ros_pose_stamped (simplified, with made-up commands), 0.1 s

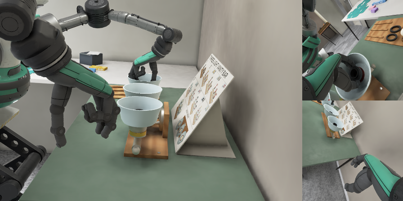R 423 -441 233, 1 -1 -100, 74 67 0, 62, tips 14 8 124, 23 85 125, 6 85 126, -10 40 66, -22 39 60. L 502 278 137, 0 0 -100, 94 -33 0, 43, tips 16 -16 124, 24 -74 125, 6 -73 125, -10 -43 56, -22 -42 51. Base. Camera 533 -945 457, 0 95 -30, 100 2 6
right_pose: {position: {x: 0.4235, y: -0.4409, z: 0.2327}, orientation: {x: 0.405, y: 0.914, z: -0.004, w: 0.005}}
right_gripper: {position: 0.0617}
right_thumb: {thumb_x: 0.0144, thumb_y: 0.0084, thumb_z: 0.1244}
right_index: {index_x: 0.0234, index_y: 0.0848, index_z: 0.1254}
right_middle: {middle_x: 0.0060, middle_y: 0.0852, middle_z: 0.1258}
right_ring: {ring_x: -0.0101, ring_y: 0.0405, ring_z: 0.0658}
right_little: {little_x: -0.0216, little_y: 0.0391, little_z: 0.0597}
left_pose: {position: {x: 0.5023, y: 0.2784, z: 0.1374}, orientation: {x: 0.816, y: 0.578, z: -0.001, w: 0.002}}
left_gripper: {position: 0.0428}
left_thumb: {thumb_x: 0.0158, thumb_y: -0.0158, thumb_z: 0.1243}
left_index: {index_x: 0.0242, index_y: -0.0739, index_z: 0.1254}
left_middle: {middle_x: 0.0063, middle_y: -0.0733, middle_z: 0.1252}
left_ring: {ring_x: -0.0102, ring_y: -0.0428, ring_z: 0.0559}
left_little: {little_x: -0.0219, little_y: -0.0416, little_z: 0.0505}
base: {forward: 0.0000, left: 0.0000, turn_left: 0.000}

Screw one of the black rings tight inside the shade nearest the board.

right_pose: {position: {x: 0.4240, y: -0.4410, z: 0.2323}, orientation: {x: 0.405, y: 0.914, z: -0.004, w: 0.005}}
right_gripper: {position: 0.0618}
right_thumb: {thumb_x: 0.0145, thumb_y: 0.0085, thumb_z: 0.1244}
right_index: {index_x: 0.0234, index_y: 0.0850, index_z: 0.1253}
right_middle: {middle_x: 0.0060, middle_y: 0.0854, middle_z: 0.1258}
right_ring: {ring_x: -0.0102, ring_y: 0.0408, ring_z: 0.0652}
right_little: {little_x: -0.0206, little_y: 0.0394, little_z: 0.0599}
left_pose: {position: {x: 0.5029, y: 0.2781, z: 0.1355}, orientation: {x: 0.815, y: 0.580, z: -0.003, w: 0.000}}
left_gripper: {position: 0.0278}
left_thumb: {thumb_x: 0.0159, thumb_y: -0.0323, thumb_z: 0.1213}
left_index: {index_x: 0.0229, index_y: -0.0637, index_z: 0.1236}
left_middle: {middle_x: 0.0062, middle_y: -0.0658, middle_z: 0.1232}
left_ring: {ring_x: -0.0106, ring_y: -0.0423, ring_z: 0.0558}
left_little: {little_x: -0.0212, little_y: -0.0408, little_z: 0.0510}
base: {forward: -0.0001, left: -0.0002, turn_left: 0.000}
